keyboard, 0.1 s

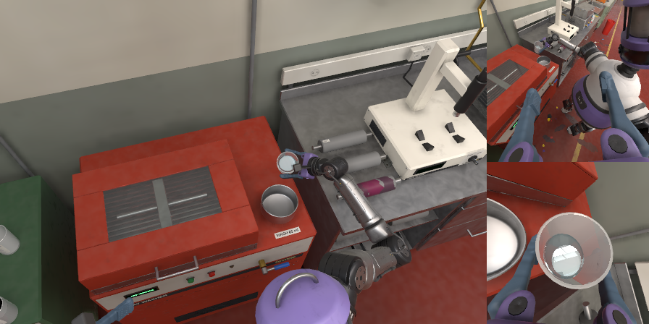R 183 1165 782, -68 57 46, 19 -47 86, 81. L -167 722 137, 70 47 54, 71 -40 -58, 100. Camera 1314, 1 83 56, 100 -2 0

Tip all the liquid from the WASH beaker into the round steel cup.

R> a1 f3 s5 i4 l1 x6
